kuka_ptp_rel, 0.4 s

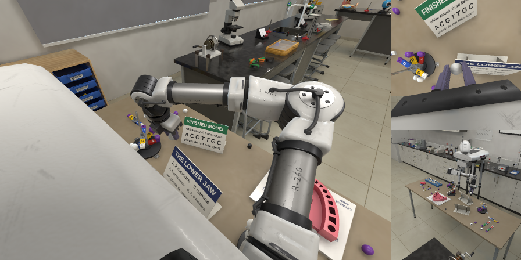R joints -9 109 -89 111 -89 90 111, 493 428 221, 31 5 -95, 16 -99 0, 28. Torso joints 683. Base. Head 44 43. Camera 230 58 660, 53 51 -68, 69 -72 0

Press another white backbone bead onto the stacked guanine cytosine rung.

PTP_REL {A1 -15.29, A2 -2.98, A3 -5.93, A4 -13.57, A5 -2.78, A6 -0.57, A7 1.30}
GRIP(25.3)
